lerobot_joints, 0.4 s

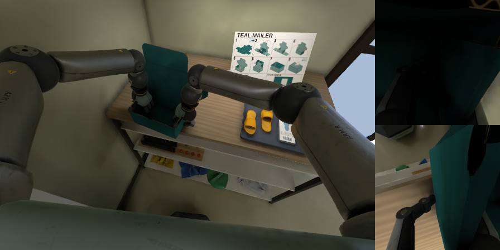R joints 77 3 -93 68 -69 -13 81, 579 75 853, 14 17 -98, 31 93 21, 3, tips 0 -11 142, 23 10 144, 0 10 145, -23 10 145. L joints 90 30 -115 70 -67 -4 21, 648 293 857, 14 17 -98, 34 92 21, 4, tips 0 14 144, 23 -9 144, 0 -8 144, -23 -7 143. Torso joints 766. Base. Head 6 54. Camera 123 7 1483, 58 6 -81, 10 -99 0
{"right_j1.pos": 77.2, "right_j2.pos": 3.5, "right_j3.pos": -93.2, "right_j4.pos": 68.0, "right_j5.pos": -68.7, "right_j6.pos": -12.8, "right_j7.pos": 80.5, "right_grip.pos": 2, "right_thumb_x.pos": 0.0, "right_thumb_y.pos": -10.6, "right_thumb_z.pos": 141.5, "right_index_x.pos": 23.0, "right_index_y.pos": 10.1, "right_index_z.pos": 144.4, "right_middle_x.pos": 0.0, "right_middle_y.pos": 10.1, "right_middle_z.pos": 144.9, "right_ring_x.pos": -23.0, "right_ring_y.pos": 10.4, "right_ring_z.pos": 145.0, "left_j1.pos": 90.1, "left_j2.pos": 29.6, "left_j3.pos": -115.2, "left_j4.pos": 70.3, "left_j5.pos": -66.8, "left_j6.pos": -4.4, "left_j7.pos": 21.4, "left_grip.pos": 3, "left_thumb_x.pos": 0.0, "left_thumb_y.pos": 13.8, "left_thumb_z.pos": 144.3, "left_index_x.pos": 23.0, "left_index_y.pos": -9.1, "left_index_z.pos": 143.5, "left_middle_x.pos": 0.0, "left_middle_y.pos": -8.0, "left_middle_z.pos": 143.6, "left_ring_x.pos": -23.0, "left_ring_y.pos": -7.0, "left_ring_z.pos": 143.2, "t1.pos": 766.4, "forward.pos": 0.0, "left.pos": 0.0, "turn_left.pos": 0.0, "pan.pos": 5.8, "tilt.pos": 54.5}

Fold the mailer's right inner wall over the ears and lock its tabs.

{"right_j1.pos": 76.4, "right_j2.pos": 2.7, "right_j3.pos": -93.7, "right_j4.pos": 66.0, "right_j5.pos": -67.8, "right_j6.pos": -12.4, "right_j7.pos": 79.4, "right_grip.pos": 0, "right_thumb_x.pos": 0.0, "right_thumb_y.pos": 6.1, "right_thumb_z.pos": 133.8, "right_index_x.pos": 23.0, "right_index_y.pos": 2.4, "right_index_z.pos": 141.5, "right_middle_x.pos": 0.0, "right_middle_y.pos": 0.7, "right_middle_z.pos": 141.1, "right_ring_x.pos": -23.0, "right_ring_y.pos": 0.9, "right_ring_z.pos": 141.3, "left_j1.pos": 89.7, "left_j2.pos": 28.9, "left_j3.pos": -115.6, "left_j4.pos": 70.1, "left_j5.pos": -66.7, "left_j6.pos": -5.1, "left_j7.pos": 21.8, "left_grip.pos": 0, "left_thumb_x.pos": 0.0, "left_thumb_y.pos": -4.5, "left_thumb_z.pos": 135.2, "left_index_x.pos": 23.0, "left_index_y.pos": -1.1, "left_index_z.pos": 140.5, "left_middle_x.pos": 0.0, "left_middle_y.pos": 0.3, "left_middle_z.pos": 140.5, "left_ring_x.pos": -23.0, "left_ring_y.pos": 0.1, "left_ring_z.pos": 140.4, "t1.pos": 764.8, "forward.pos": 0.0, "left.pos": 0.1, "turn_left.pos": 0.0, "pan.pos": 5.6, "tilt.pos": 54.4}
